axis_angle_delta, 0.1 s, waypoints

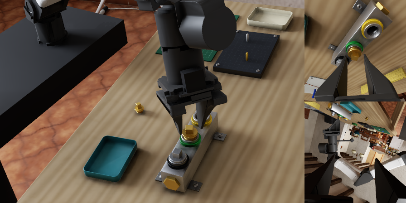R 203 -134 167, 53 81 -25, -85 48 -24, 75. L 517 151 72, 25 -21 -95, 65 76 0, 32. Camera 871 -354 606, -51 61 -61, 82 56 -12

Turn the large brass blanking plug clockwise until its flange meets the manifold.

right position: 0.0 0.0 0.0
left position: 0.0 -0.1 0.1; rotation: 0.01 -0.01 1.00 9.6
